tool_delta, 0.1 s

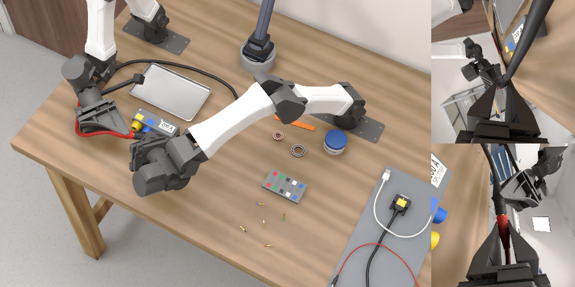R -213 1325 839, 45 12 -89, -3 -99 -15, 20. L -152 1323 822, -60 36 71, -7 86 -50, 21. Camera 1422, 0 85 52, 100 0 0

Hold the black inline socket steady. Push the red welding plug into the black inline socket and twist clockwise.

R500494499509499507490 L502505503497501503490
